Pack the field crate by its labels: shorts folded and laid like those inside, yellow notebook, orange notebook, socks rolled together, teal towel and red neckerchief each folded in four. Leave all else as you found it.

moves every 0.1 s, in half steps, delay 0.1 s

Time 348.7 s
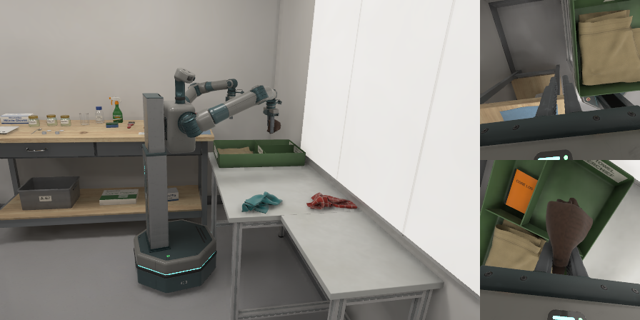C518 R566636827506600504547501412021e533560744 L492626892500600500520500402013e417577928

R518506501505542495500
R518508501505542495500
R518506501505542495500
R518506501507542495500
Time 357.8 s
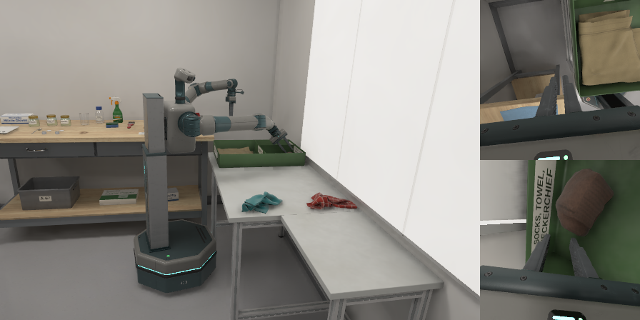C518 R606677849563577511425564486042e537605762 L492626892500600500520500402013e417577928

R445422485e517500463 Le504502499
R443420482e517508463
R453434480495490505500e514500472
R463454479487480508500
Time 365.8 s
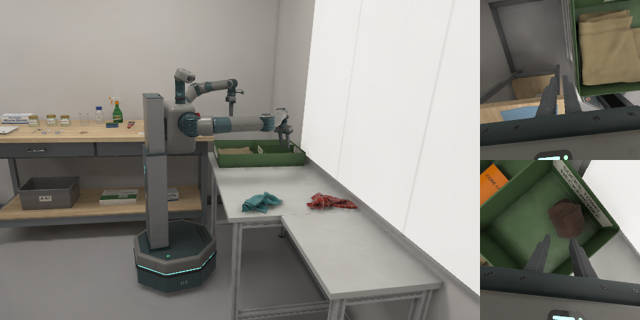C518 R593662821521596520576497435040e547598727 L492626892500600500520500402013e417577928

R482510513495542511500
R482520515497542508500
R486532514499542506500
R488542514501540504500
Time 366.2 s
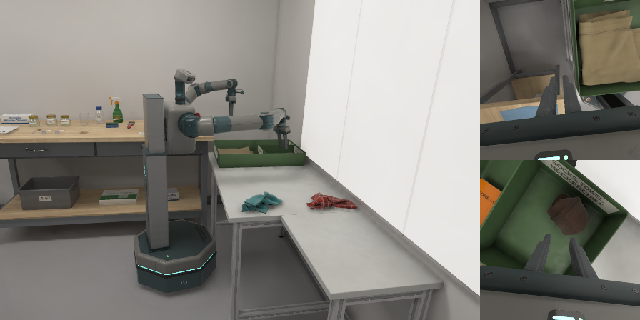C518 R590665823519597512558499419040e545597735 L492626893500600500520500402013e417577928

R490546514500540502500
R490546516500540500500
R490546514500540500500
R488546514500540502500
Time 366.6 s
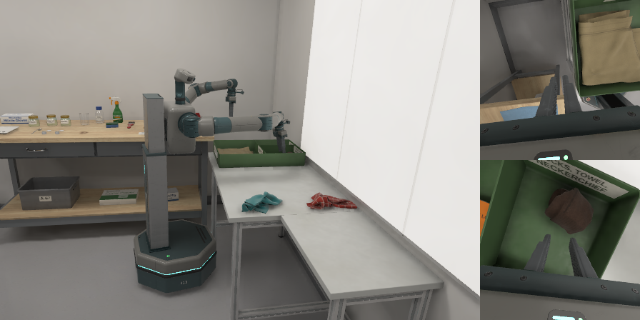C518 R589673826520598508538499407040e544601741 L492626892500600500520500402013e417577928

R490546514500538502500
R493546509500528500500
R497546505
R500544500e494524515
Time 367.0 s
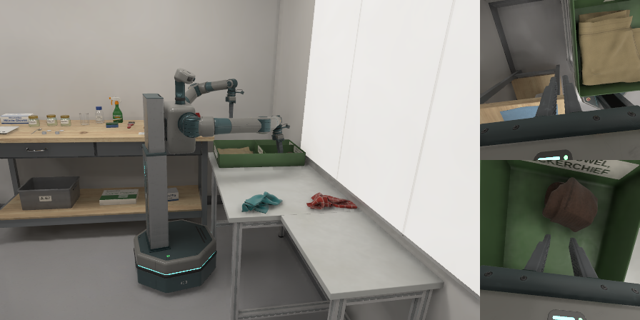C518 R587681829520598503519499402040e543605747 L492626893500600500520500402013e417577928

R500542498502500500500
R502528498
R500516498
R500504498
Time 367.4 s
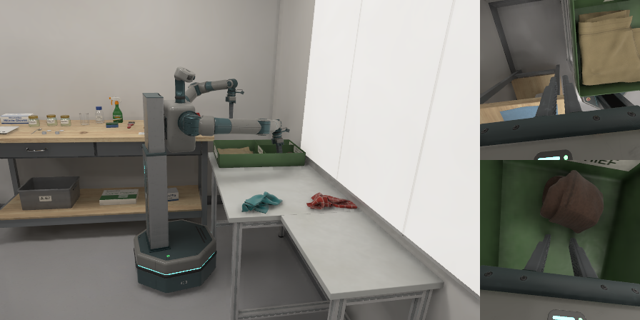C518 R587688829520598504518500402040e542609748 L492626892500600500520500402013e417576928

hold
hold
R509498493500500500490
R521498489
R529498492501500496500
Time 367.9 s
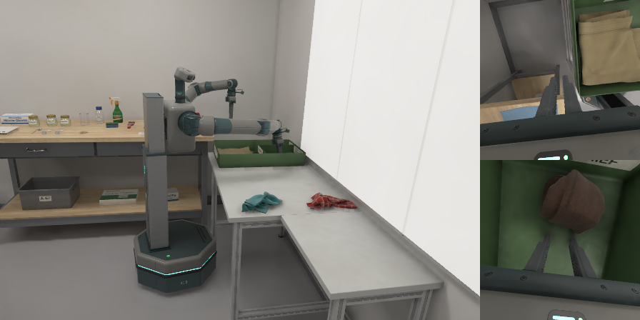C518 R588688828521598504518500402030e542609748 L492626892500600500520500402013e417576928

R530498496501500492500
R529496502503500490500
R527496504502500488500
R527496504502500488500
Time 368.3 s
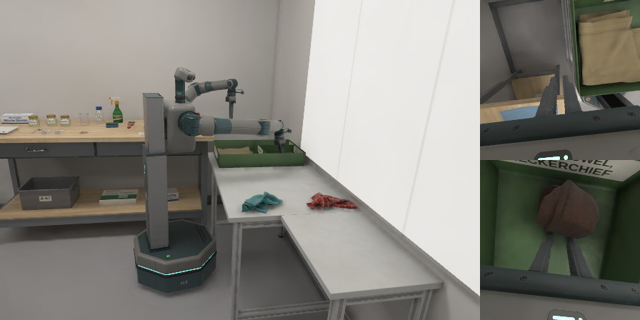C518 R593688828524597504518500402030e542610748 L492626892500600500520500402013e417576928

R527496504502500488500
R527496502504500487500
R525496503504500485500
R523498503504500485500
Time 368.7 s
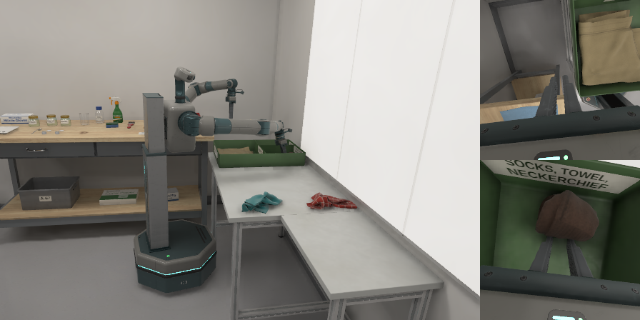C518 R598688829531595506518500402030e542610748 L492626892500600500520500402013e417576928

R523496503504500485500
R523496503504500485500
R523496503504500483500
R523498503504500483500
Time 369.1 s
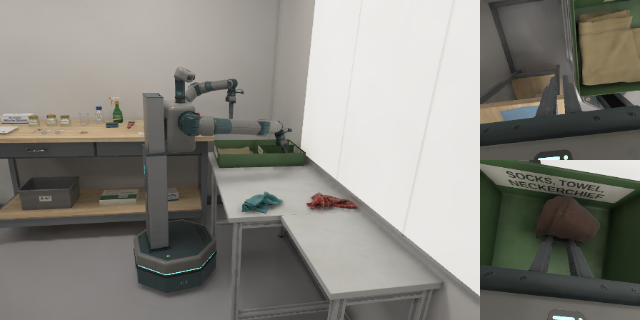C518 R602688830538592507518500402030e542610748 L492626892500600500520500402013e417576928

R521498503502500486500
R514498502503500490500
R506496501
Re499498508
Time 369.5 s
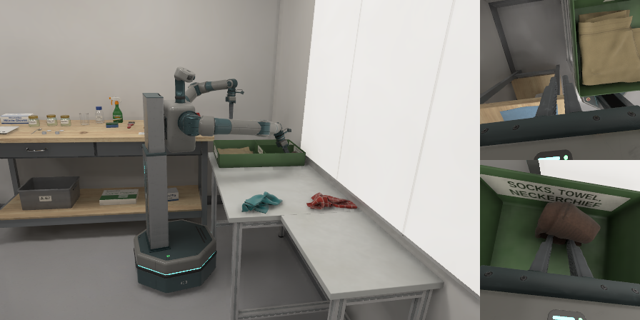C518 R605688831546589508518500402030e542611748 L492626892500600500520500402013e417576928

hold
hold
hold
hold
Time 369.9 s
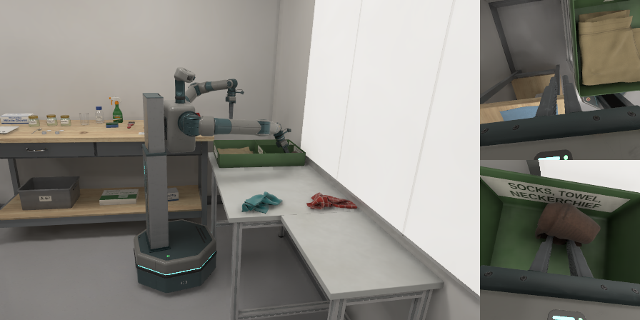C518 R606687831546588508518500402030e542610748 L492626892500600500520500402013e417576928

hold
R493496495
R487494494
R483492492
R479492493
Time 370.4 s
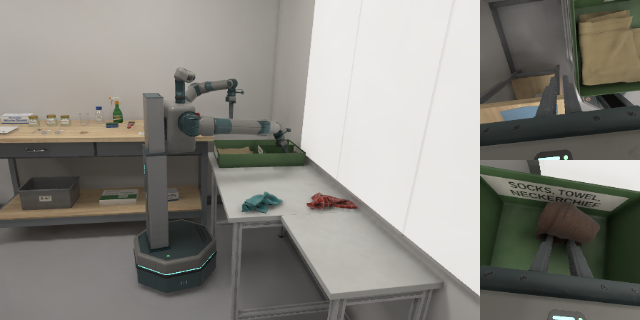C518 R604687830546588509518500402030e543609747 L492626892500600500520500402013e417576928

R473488492
R464482491
R460478487
R456472488500500500540
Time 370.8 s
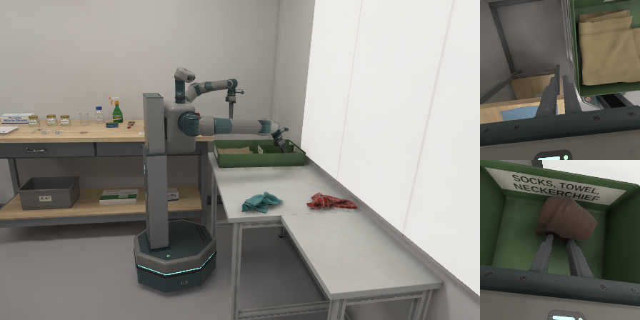C518 R600685830547588509518500402030e543608744 L492626892500600500520500402013e417576928

R450458487500500498540
R445442485500500498540e505458479
R441430484499500496520e505452477
R443428486501500496500e503448479
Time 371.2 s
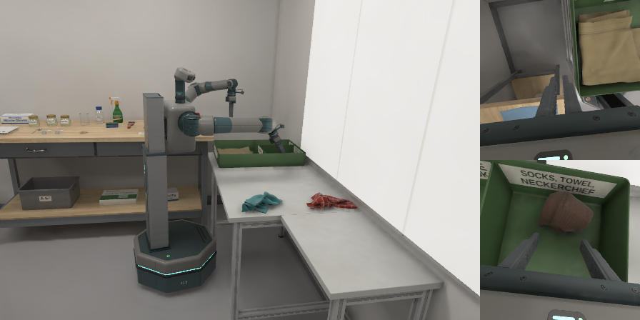C518 R592678828548587509518500402090e545604740 L492626892500600500520500402013e417576928

R458448488e502468486
hold
hold
R498496498
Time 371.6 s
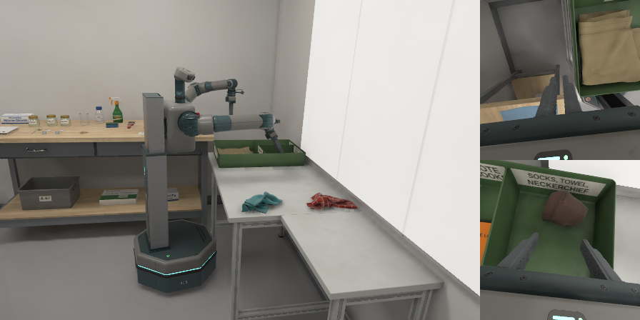C518 R586670826549586509518500402090e545597736 L492626892500600500520500402013e417576928

hold
hold
hold
R482474486497496506500 L513502478500514500537
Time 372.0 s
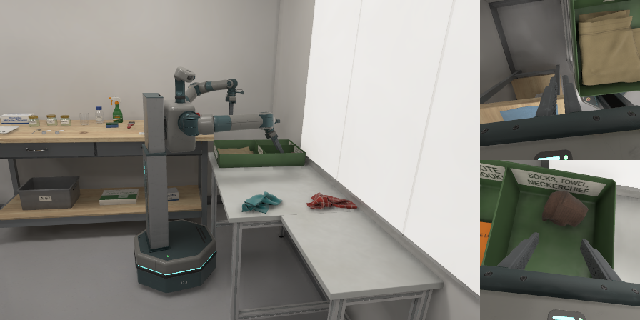C518 R585670827549587509518500402090e545597736 L492626892500600500520500402013e417576928

R464448475493492511500 L531504459500526500500
R453426466492490515500 L543508446500538500500
R448422461493488519500 L546508441500540500500
R446420463493488519500e498450472 L546510441500542500500
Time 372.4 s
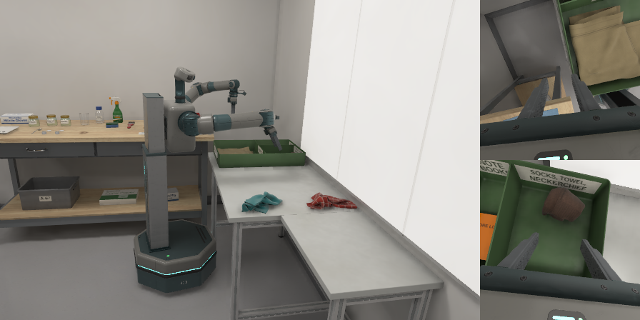C518 R580662823544590508522498402090e545593734 L497627887500600500505500400050e422576927

R446424459491488519470 L546510441500542500500
R450440446492488517500 L546510441500542500500
R452462430492486515500 L546510441500540498500e567494472
R456478417494486513500 L548510439500542498500
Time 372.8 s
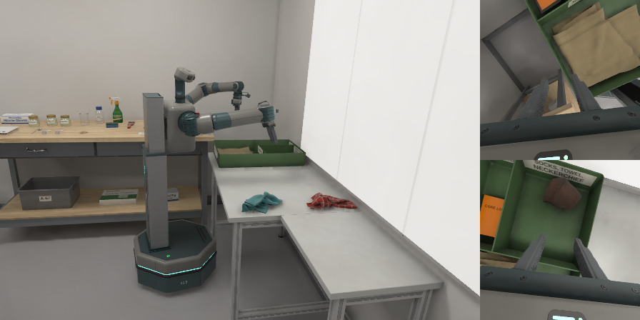C518 R571650815533594507530497405060e545584725 L506630876500600500478500402050e436575922

R457484411494486513500 L548510439500542498500
R457484411494486513500 L548510441500542500500
R455484411494484513500 L547510443500540500500
R455484411494484513500e495492420 L546510441500540500500
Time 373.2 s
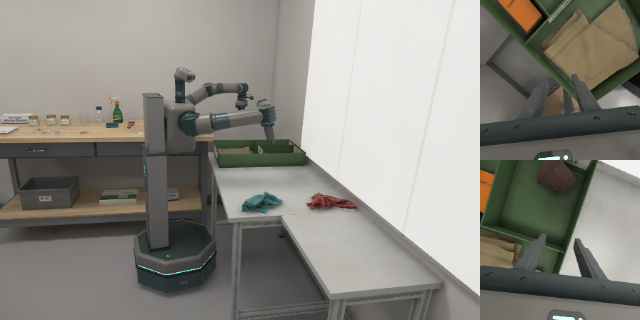C518 R565648802527596507537496407060e545583714 L513631867499600500458500409050e443575918

R455486411493486511500 L546510441500542498500
R455486411493486511500 L546508441500542498500
R455486411494486513500 L547508443500542498500
R457484411494486513500 L547510443500540498500e561504457
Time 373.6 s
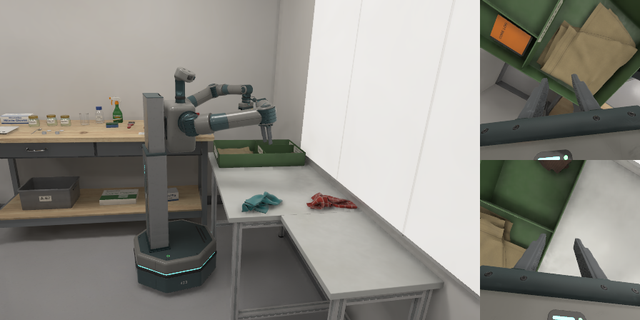C518 R557646788520598506546496411060e544581701 L521633858500600500438500422050e454576912

R457484413494484513500 L546510441500542498500
R456484413494484513500 L546510441500542498500
R456484413494486513500 L547510443500542500500
R456484413493486511500 L547510443500540500500
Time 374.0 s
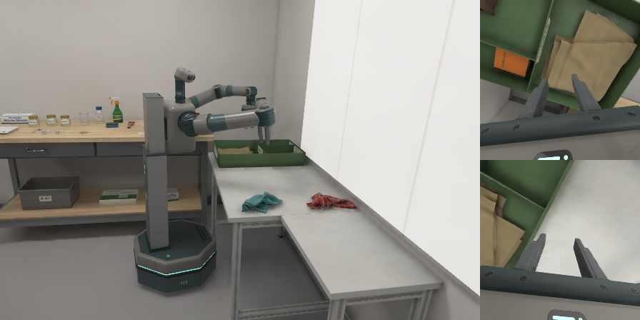C518 R550643774513599505554497416060e541581688 L529635848500600500421500439050e464576905

R456484413493486511500 L547510443500540500500
R456484413493484511500e474500427 L547510443500540498500
R456484413494486513500e472502429 L545510443500542498500
R456484413494486513500e470504429 L545510443500542498500
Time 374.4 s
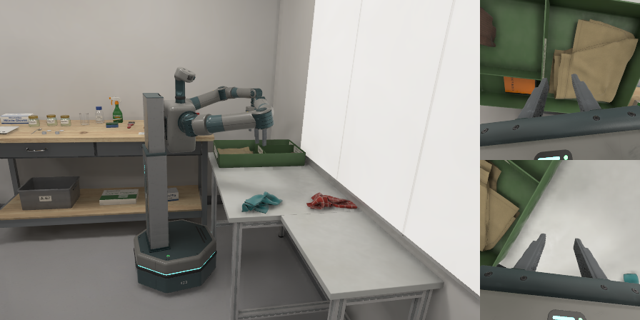C518 R543641759506600503561498421060e537582675 L537637839499600500409499459050e473578896

R458486419495486511500e469506436 L543510447500540498500
R470488442495490509500 L531506461500528498500
R481492468497494505500
R491496491
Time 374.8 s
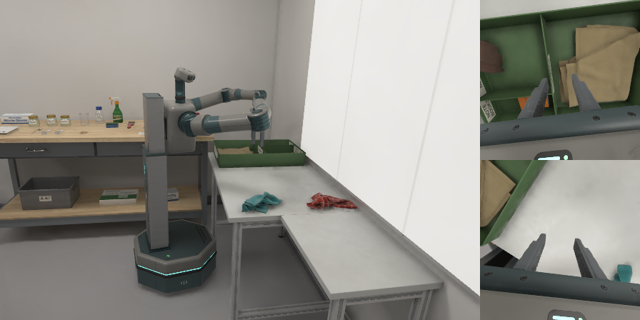C518 R537639747501600501566500425060e532582663 L543639830499600500402499479050e480580888

hold
hold
hold
hold
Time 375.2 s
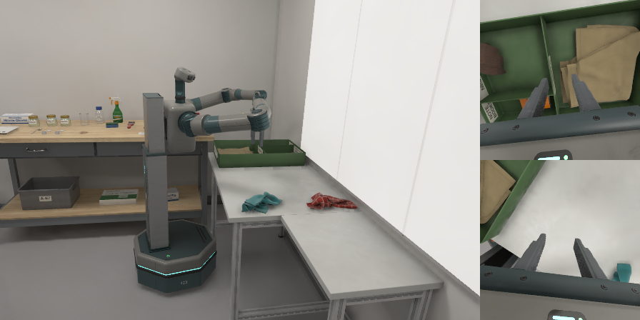C518 R537639747500600500567500426060e531582663 L544639830500600500402500480050e481580887

hold
R496498503 L497500505
hold
hold
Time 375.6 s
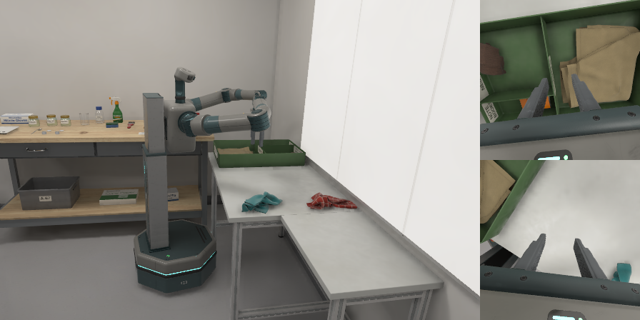C518 R537639746500600500567500426060e531582663 L544639830500600500402500480050e481580887

R498498502
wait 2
B498497499
B494488495
B487474491
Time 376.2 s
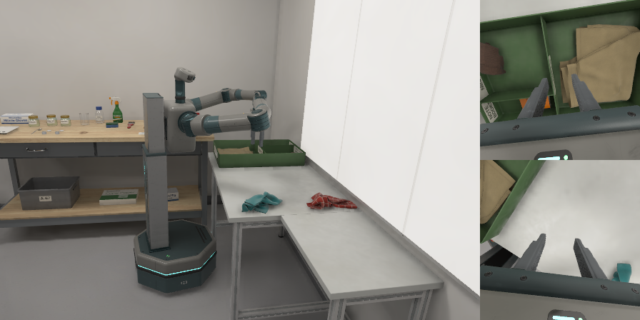C518 R537639746500600500567500425060e531582662 L544639830500600500402500480050e481580887

B480462487
B475453483
B472448481
B472447481
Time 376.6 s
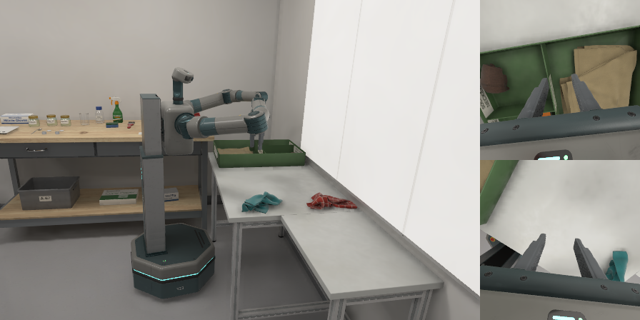C518 R533639721500600500563500423060e523582633 L544639804500600500401500484050e484580860

R499498504 B474450482
B478457484
B483467488
B489480492
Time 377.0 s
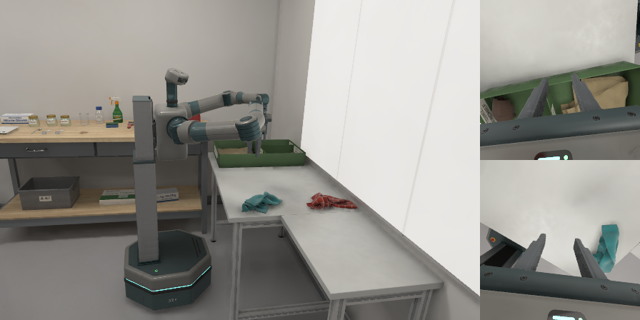C518 R529639694500600500560500420060e516582611 L543639776500600500401500489050e486580840

B495491496
B498491498
B498482498
B496468496
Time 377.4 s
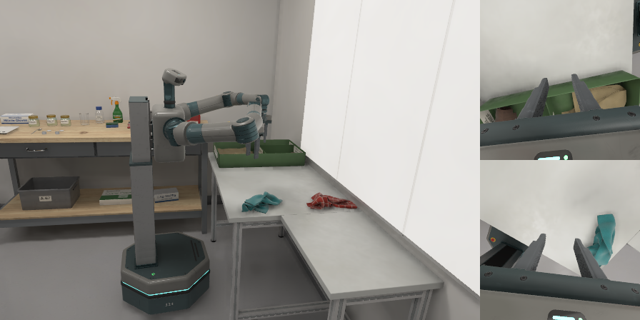C518 R527639686500600500558500419060e514582603 L543639769500600500400500490050e487580832

B494456494
B492447493
L497496494 B491441492
B490437491
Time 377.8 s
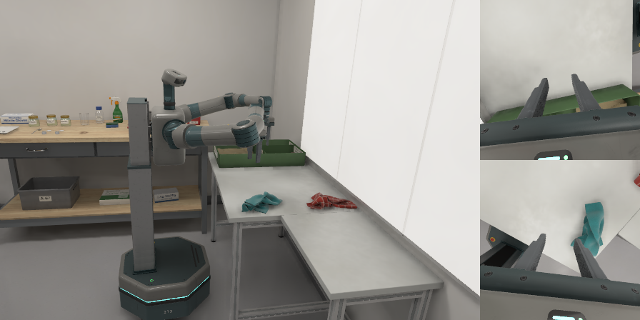C518 R529639666500600500557500418060e514582583 L546639748500600500400500492050e491580812

B490435491
B490436491
B491440492
B492446492
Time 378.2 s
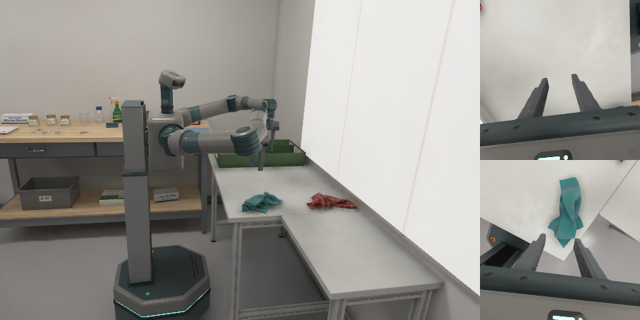C518 R531639635500600500555500416060e513582553 L550639716500600500400500494050e497580783

B493454493
B495464495
B497475497
B498487498
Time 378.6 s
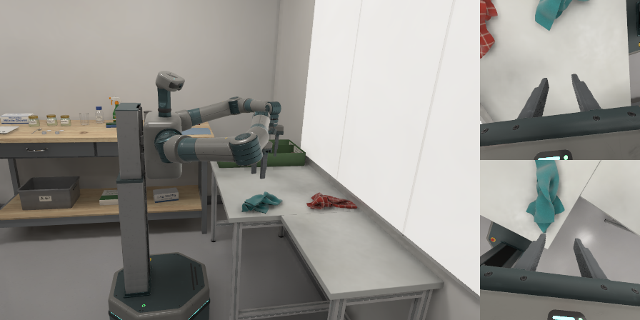C518 R532639611500600500553500415060e513582531 L552639693500600500400500496050e500580761

hold
hold
hold
hold
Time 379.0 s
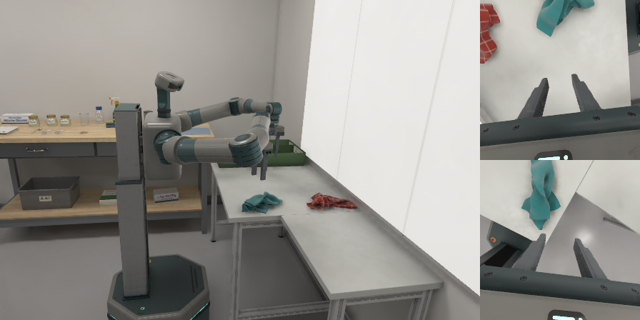C518 R532639609500600500553500415060e513582527 L553639690500600500400500497050e501580757

hold
hold
hold
hold
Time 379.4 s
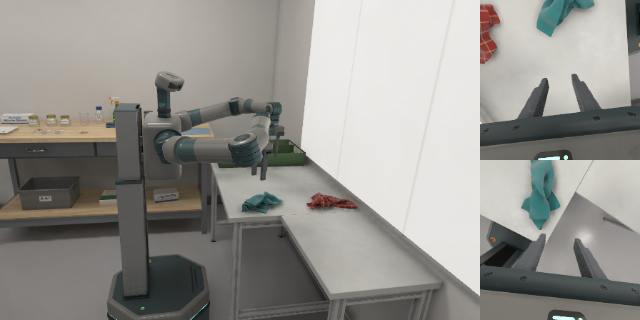C518 R532639608500600500553500415060e512582527 L553639689500600500400500497050e501580757

R496510501508506501479 L501510490500516500500
R494522499517512504500 L505520475500532500500
R494534497525518507500 L507528463500544500500
R494536497527518506500 L509530460500548500500
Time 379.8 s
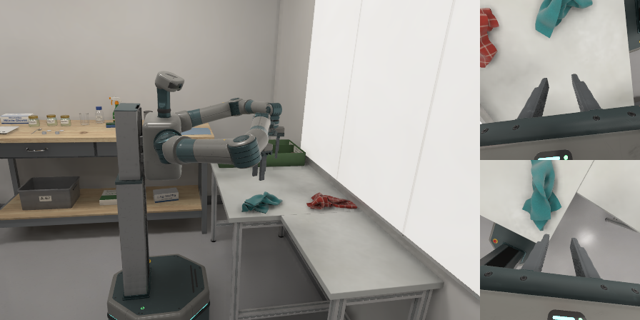C518 R531641608499600505550505413039e509585522 L553641687500600500400500507050e503582754

R494536499527520506500 L507532463500548500500
R494534501527520506500 L507532465500548498500
R492534501527520506500 L507532465500548498500
R494534501527518506500 L507532463500550498500e517520465
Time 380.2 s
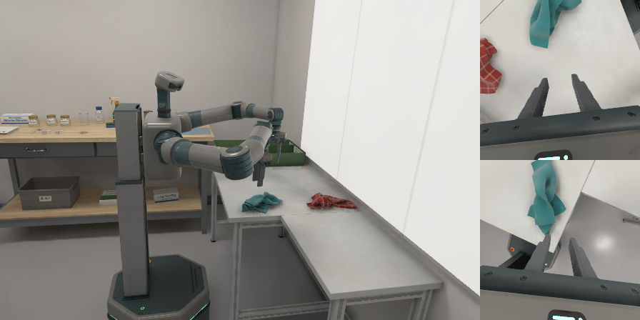C518 R531647608497598521539521410039e502593514 L555646681500600500406500534050e506586749

R494534499527518506500 L507532463500550500500
R494534499527518506500 L507532461500550500500
R494532499527520506500 L509530462498548500500
R494532499527520506500 L507532463498548498500
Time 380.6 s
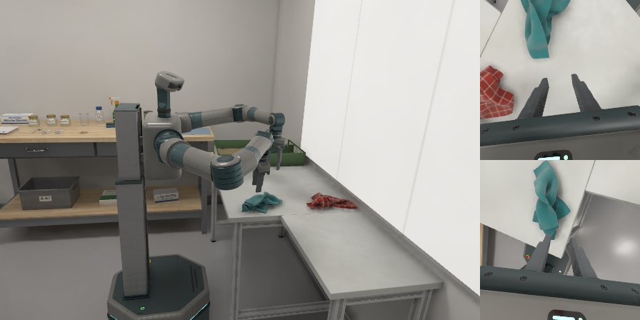C518 R530653608496594535530534411039e496597508 L556651675500600500418499557050e508589744

R496532499527520506500 L507532463500548498500
R496532499527518506500 L507532463500548498500
R496532499527518506500 L507532463500548500500
R495532497527518506500 L507532465500548500495
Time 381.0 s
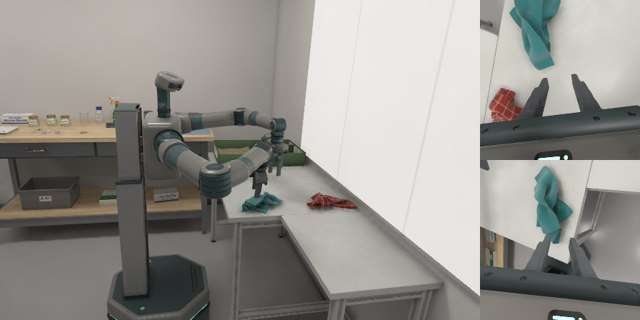C518 R530659607497587549518549415039e487602502 L558657668500600500437500577050e510593739

R495532497527520506500 L506538471500548498500e510522468
R496532499527520506500 L501544480500548498500e505524481
R496532499527520506500 L498550486500546498500
R496532499527518506500 L497552492500546500500
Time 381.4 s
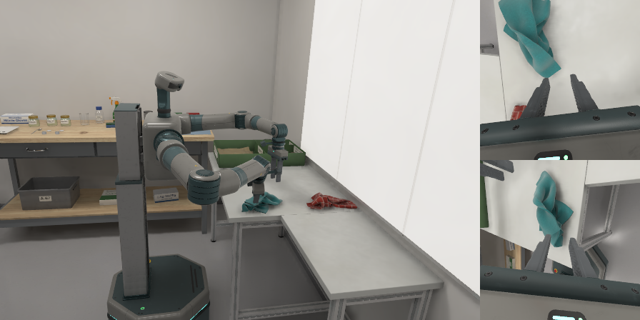C518 R529664607500578562507562422039e478606497 L559663663500600500461500592045e511597734

R497530496527518506500 L497554492498546500500
R499528496527518506500 L497550492498544500500
R499520496519514503500 L497536494500530500500
L497518496500516498500
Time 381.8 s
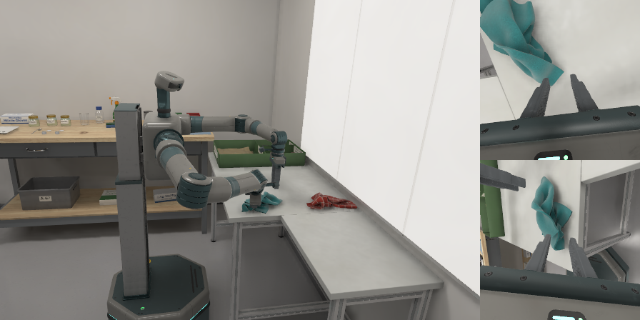C518 R529670606505568574497574432039e471607494 L559673661500600500486500599045e512603733

hold
hold
L498498502
hold
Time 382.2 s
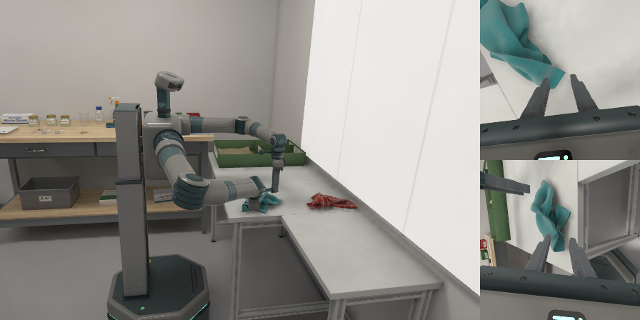C518 R529671606507564576495577436039e469608493 L559675661500600500493500600045e512604732

hold
R504504514500488500500 L498510500498498500491
R512510525500474500500 L498524500494496499500
R519516534500464500500 L498536500492494499500
